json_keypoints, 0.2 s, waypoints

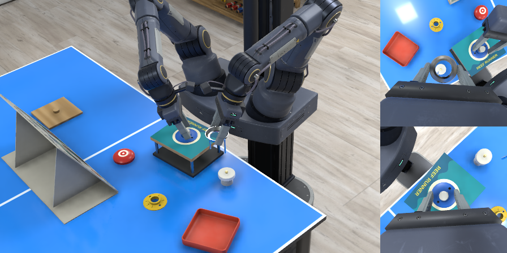R 430 80 162, -26 28 -92, 73 68 0, 52. L 470 240 246, 28 -25 -93, -67 -74 0, 67. Camera 1519 1128 1313, -58 -55 -60, -65 76 -7
{"right": {"points": [460.3, 46.4, 273.3, 403.1, 55.8, 162.2, 456.0, 104.6, 162.5]}, "left": {"points": [436.3, 270.2, 357.5, 441.2, 207.9, 246.3, 499.0, 272.3, 246.4]}}

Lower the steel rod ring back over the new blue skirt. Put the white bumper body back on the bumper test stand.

{"right": {"points": [459.4, 45.3, 291.6, 388.1, 43.6, 180.5, 470.9, 116.1, 180.8]}, "left": {"points": [436.1, 270.1, 357.7, 444.2, 211.3, 246.5, 495.6, 268.7, 246.6]}}
